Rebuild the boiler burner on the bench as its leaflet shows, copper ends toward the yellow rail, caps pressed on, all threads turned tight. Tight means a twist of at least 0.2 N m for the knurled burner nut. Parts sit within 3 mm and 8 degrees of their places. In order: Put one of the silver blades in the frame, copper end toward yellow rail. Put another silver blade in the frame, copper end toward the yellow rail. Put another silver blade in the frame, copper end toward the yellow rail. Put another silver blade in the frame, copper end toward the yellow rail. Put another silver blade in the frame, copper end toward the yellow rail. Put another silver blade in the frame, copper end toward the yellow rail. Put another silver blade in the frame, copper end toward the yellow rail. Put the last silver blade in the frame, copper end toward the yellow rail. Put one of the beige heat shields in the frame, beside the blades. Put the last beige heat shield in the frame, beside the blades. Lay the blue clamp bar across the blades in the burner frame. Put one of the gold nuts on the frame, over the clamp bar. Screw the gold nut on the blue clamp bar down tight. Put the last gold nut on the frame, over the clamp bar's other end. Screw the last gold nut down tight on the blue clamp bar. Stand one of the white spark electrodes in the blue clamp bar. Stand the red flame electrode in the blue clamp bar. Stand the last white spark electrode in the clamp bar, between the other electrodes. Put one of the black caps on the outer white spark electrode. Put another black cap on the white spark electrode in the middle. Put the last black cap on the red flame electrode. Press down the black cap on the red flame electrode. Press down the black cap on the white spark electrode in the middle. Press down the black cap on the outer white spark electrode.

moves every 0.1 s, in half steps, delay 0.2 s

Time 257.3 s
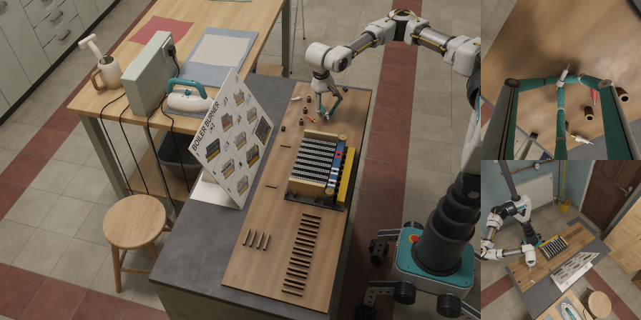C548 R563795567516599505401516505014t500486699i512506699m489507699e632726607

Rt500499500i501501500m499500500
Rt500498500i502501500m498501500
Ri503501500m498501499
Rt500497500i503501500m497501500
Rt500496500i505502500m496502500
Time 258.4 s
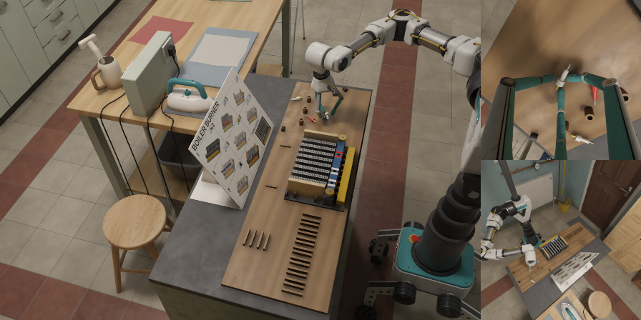C548 R563795567516599505401516505027t500480699i517510699m483510699e632726607

R501458497i499499500e499460503
R503464497i498498500e501458504
R501476497
hold
Ri499500500
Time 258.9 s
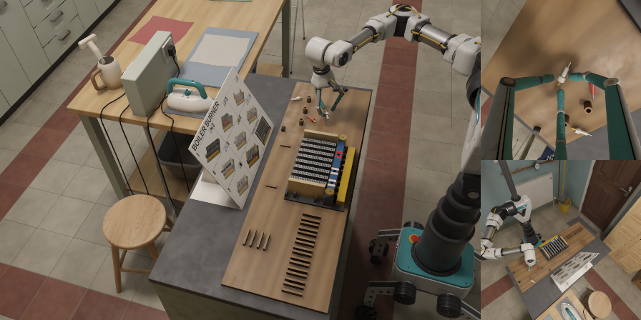C548 R563788567516599505401516505029t500479699i519511700m482510699e632720608

hold
hold
R504498501490528502500t500499500m499500500
R506498504480556503500
R507498508470578500500
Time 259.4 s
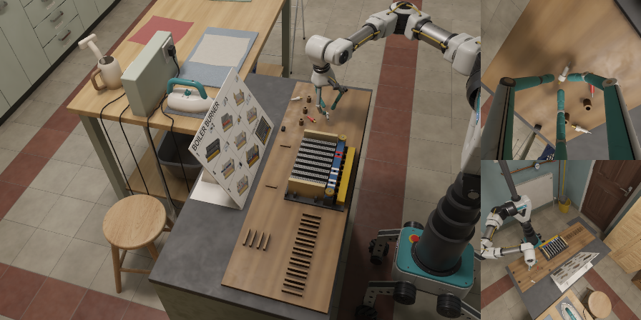C548 R563788567516599503402516508028t500479699i518510700m482510699e632720608

R507498508465586498500
R506498506463586492500e558512526
R505498507464586488500i501500500
R503498508463584481500
R503498508461584476500
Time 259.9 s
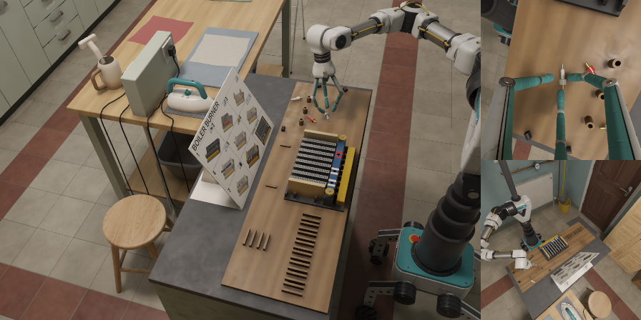C548 R564788567511595471423527558029t500478699i518510700m481510699e644722614

R502498510459580470500
R503500509458578466500
R503500509459572462500
R503502509460566461500
R503502508473546472500
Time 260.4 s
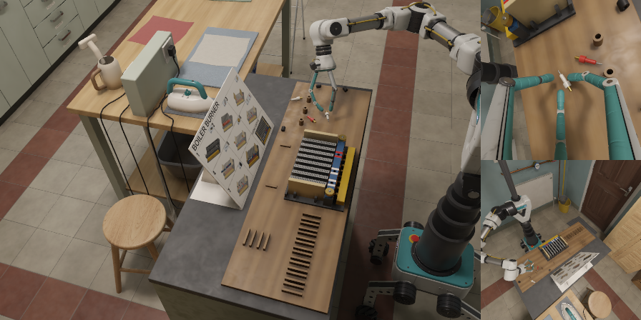C548 R564787567504579439476560577030t500478699i519510700m481510699e653726616

R501500504484524485500
Re500496500
hold
R502496495
hold
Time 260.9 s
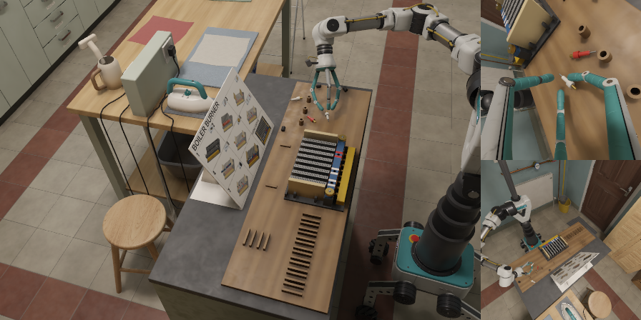C548 R564787568500570429500571570030t500478699i519510700m481510699e655728617

hold
R501512497
R501526497503498501500
R502536495
R502534495
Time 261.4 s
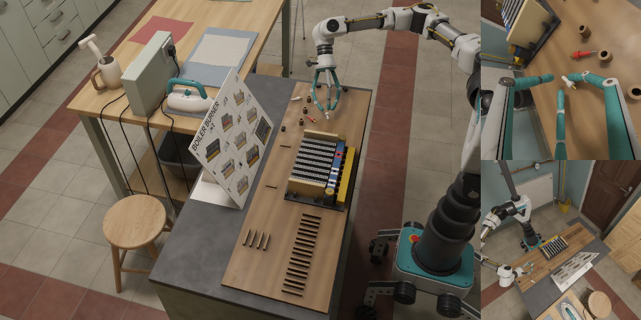C548 R564789568501571429499571571030t500478699i519510700m481510699e655728617

R502524495
hold
hold
hold
Rt500502500i497499500m503499500
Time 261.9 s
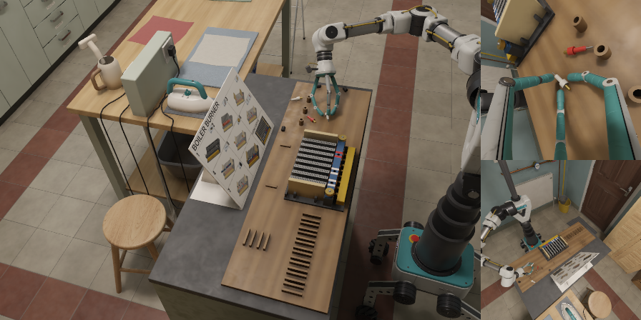C548 R564794568501571430499570571030t500478699i519510700m481510699e655729617

Rt500508500i492496500m507497500
Rt500511500i490495500m510495500
Rt500501500i498499499m502499499
Rt500503498i493497497m507496497
Rt500505497i488494495m512494495
hold
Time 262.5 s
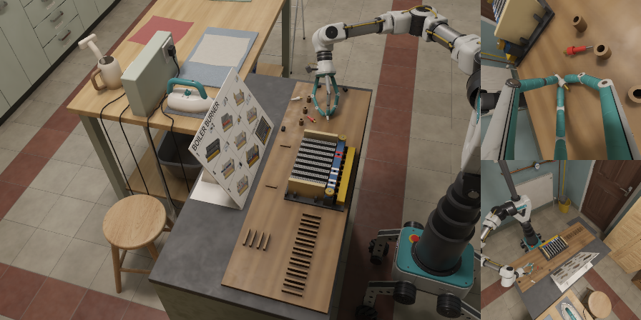C548 R564794567501571430499570571016t500486699i513507700m487507699e655729617

Rt500504499
Ri489497496
hold
hold
hold
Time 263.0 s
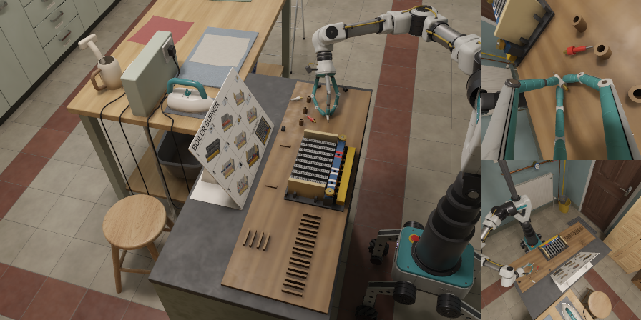C548 R564794567501571430499570571010t500490697i512504698m488504698e655729617

R501494497
R501482497
R501462497
R501432497503500503500i488498496m511497496
R502406495509498507500
R502382489516496515500
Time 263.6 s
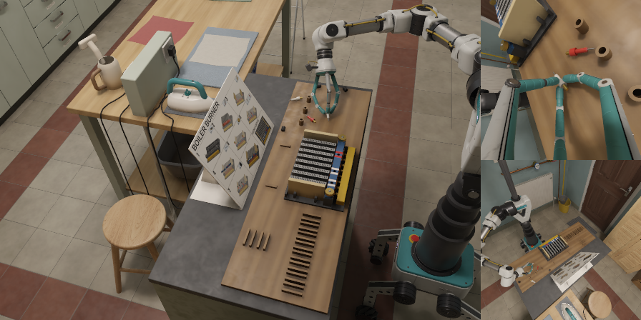C548 R564789568501571430499570571010t500490697i512504698m488504698e656728617

R504370477525492521500
R501382444531488527500e515448505
R499408409536486529500m512498496e496452499
R495444379541484530500e479464495
R494472364543482531500e462474490
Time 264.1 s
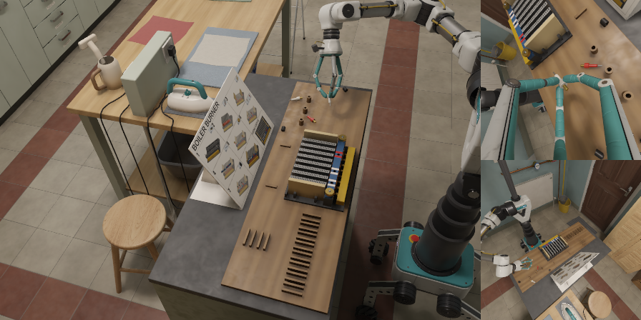C548 R564766561492582444484554582010t500490697i512504698m488504698e659717618

R493488358545482531500e440474481
R493494358547480530500
R493494358551478529500
R494496360552478526500
R494498360553478523500
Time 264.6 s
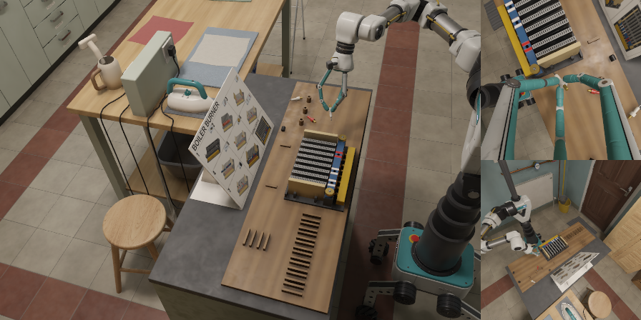C548 R561763534479594473463518591010t500490697i512504698m488504698e643711613

R493498358554478521500e353440394
R493498358554478519500
R493498356555478516500
R493500356553480513500
R490502355552482509500
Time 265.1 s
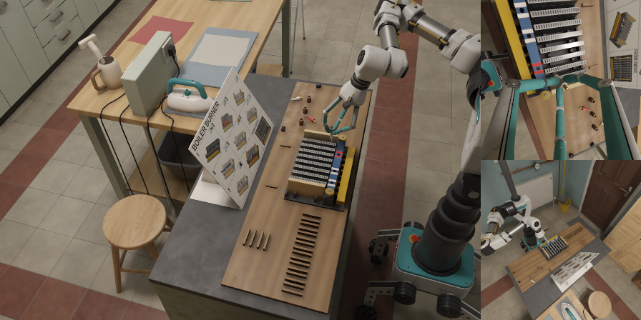C548 R558763506466594507449476582010t500490697i512504698m488504698e611698588

R490502355547484506500e414432286
R491506358543486506500e445426288
R494514377536488504500e465450315
R496526400527490503500m512498496e477482349
R496536436515494501500e482512404
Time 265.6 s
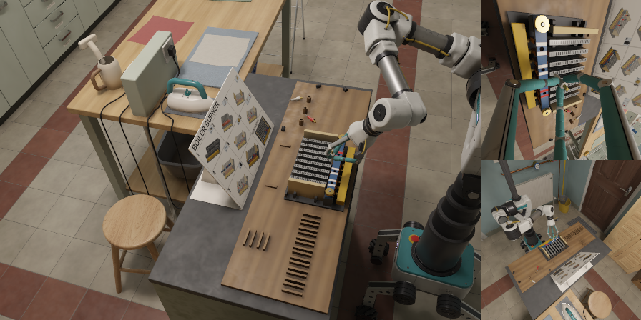C548 R555764478460585534442447562010t500490697i512504698m488504698e592684543

R498538465509496501500
R502526487i488498496
R502512495
hold
hold
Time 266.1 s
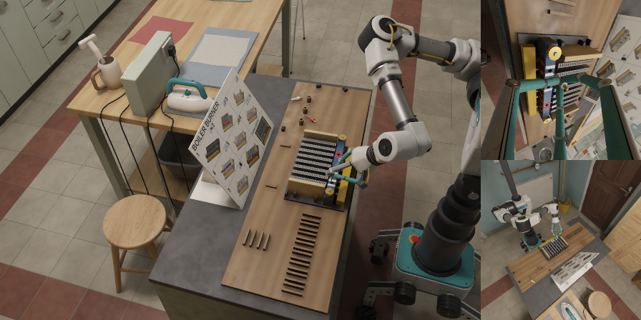C548 R554770470458582540441442556010t500490697i512505698m488504698e590686529

hold
hold
Rm512499496
R502502499502500499500
R504506501504500499500
R504510501506500498500i487498496m512498496
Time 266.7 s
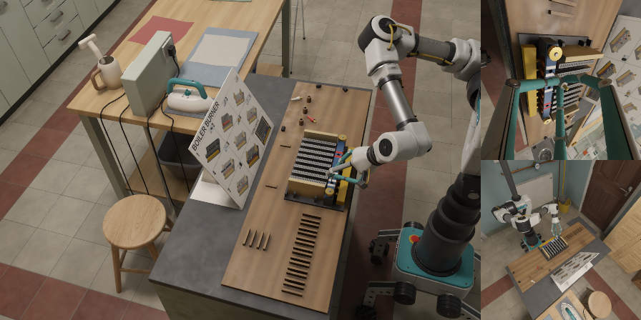C548 R555770470458582540441442556010t500490697i512505699m488505698e590686529

R504512501
R504512499
R501512497
R501512497
R501512497
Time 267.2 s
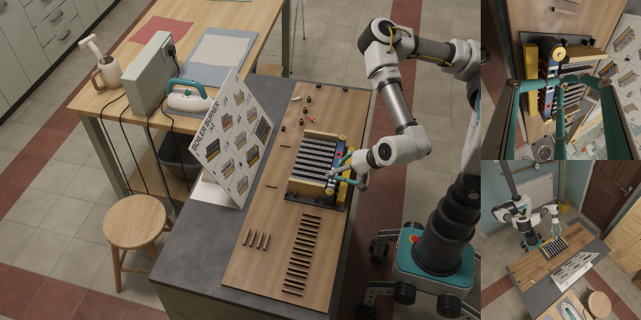C548 R555773471459581542440441555010t500491697i512505699m488505698e589687528

R502510499
R502510499
R502508499t500501500
R501506497i487498496
R501504497
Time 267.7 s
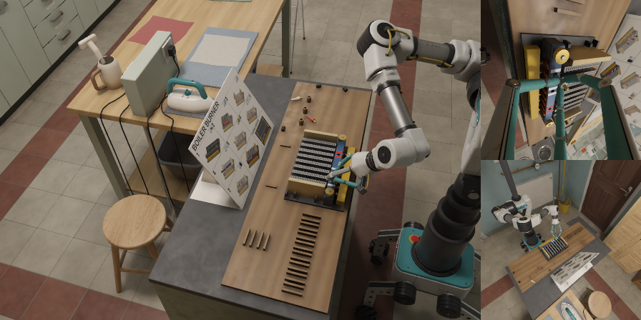C548 R555776471459581542440441555010t500491697i512505699m488505698e589689528

R501506497
R502508499
R502512499
R502512499m513498496
R502512499
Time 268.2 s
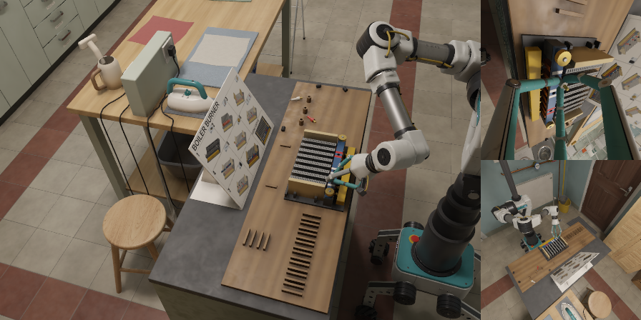C548 R555778471459581542440442555010t500491697i512505699m488505698e589690527

R502512499
R502512499
R501510497
R501508497
R502508499
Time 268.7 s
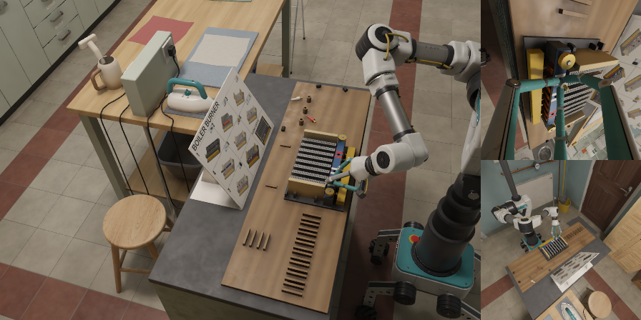C548 R555780470459581542440441555010t500491697i512505699m488505698e588691527

R502498499
R500496500t500498501
hold
hold
R502498499
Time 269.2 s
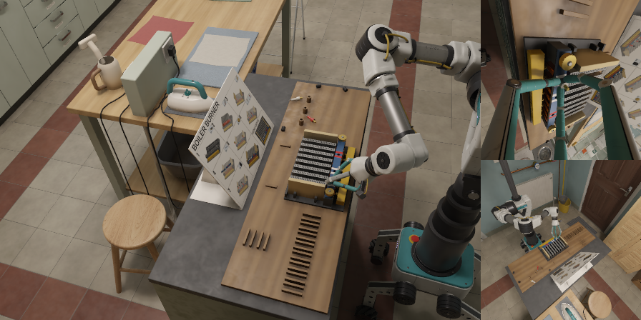C548 R555780470459581542440442555010t500492697i512506699m488505698e588692527

hold
Ri492499498m507499498
Rt500501500i499500500m501500500
Rt500499500i501500500m499501500
Rt500498500i501501500m499501500
Rt500497500i501501500m498501500
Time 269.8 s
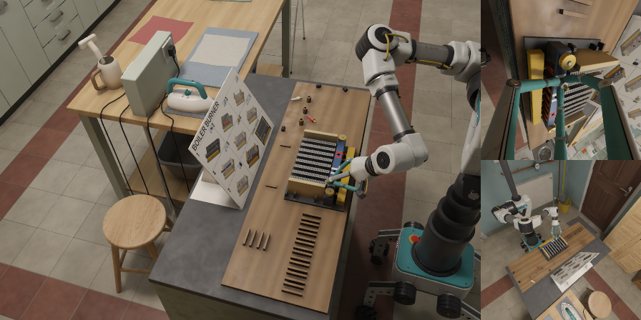C548 R555780470459581542440442555010t500492697i512506699m488506699e588692527

Rt500496501i502502500m498501500
Rt500494501i503502500m497502500
Rt500494501m498501500
Rt500493501
hold
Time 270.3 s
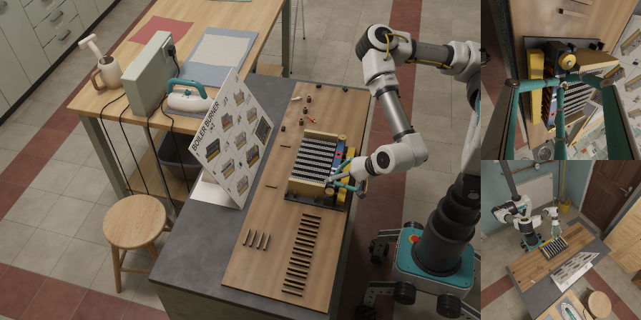C548 R555780471459581542440441555017t500490696i516508699m484508699e588691527

Rt500493502
hold
Rt500493502
hold
Rt500492502
hold
R501500497t500490503i501501500m499501500
R502488499t500486504m499502500
R503472503t500483505i501502500m498502500
R502458523506492494500t500483505i501501500
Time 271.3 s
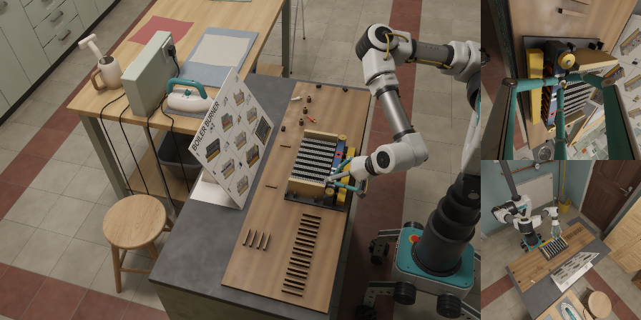C548 R555780471459581542440441555021t500487696i517509699m483508699e588691527

R501450549511482490500t500495501i501501500
R499460575521468482500t500506499m500501501
R500474594528454477500t500508498
R499488603534444471500t500506499
R501494602537440467500
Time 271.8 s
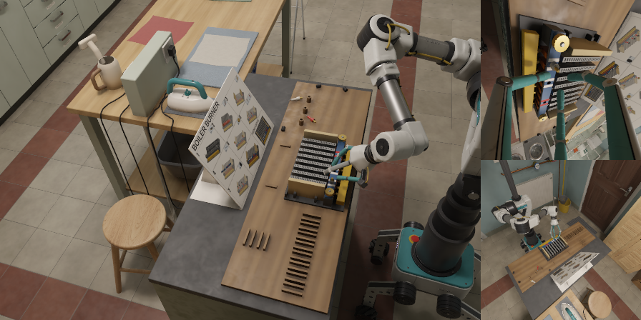C548 R555772480459581543430442542032t500474700i519510700m481510699e591685538

R501496597538438465500e529476575
R499496592540436464500
R498496588541434462500
R497496586541434460500
R496496584543434459500
